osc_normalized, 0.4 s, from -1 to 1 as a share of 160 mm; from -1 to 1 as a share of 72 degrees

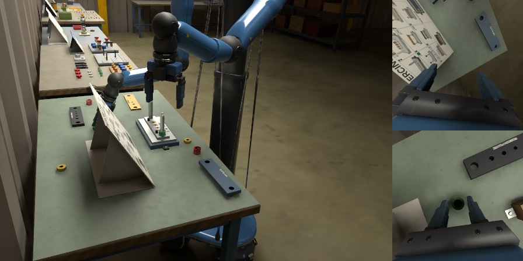R 382 -486 40, 24 -39 -89, -85 -52 0, 45. L 639 -3 326, 0 0 -100, 0 100 0, 94. Base. Camera 1475 422 691, -84 -32 -44, -38 93 5

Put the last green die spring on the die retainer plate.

[0.001, -0.001, -0.108, 0.000, 0.000, 0.000, 0.05, 0.000, 0.000, 0.000, 0.000, 0.000, 0.000, -1.00, 0.000, 0.000, 0.000]
